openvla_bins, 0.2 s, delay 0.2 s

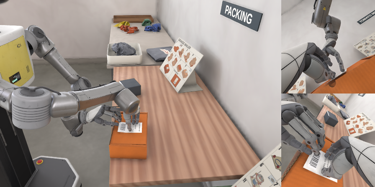R -48 152 1047, 1 86 51, 14 -51 85, 33, tips 15 26 134, 25 75 135, 7 75 135, -11 75 131. L -112 134 1039, 90 40 19, -44 76 48, 15, tips 16 -35 134, 24 -66 135, 7 -66 135, -12 -67 131. Base. Camera 756, 1 -86 -51

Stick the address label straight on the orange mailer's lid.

128 125 126 128 128 128 76 128 128 128 128 128 128 128 128 128 128 128 128 112 119 128 128 128 128 49 128 130 128 128 126 128 128 126 128 128 126 128 128 128 128
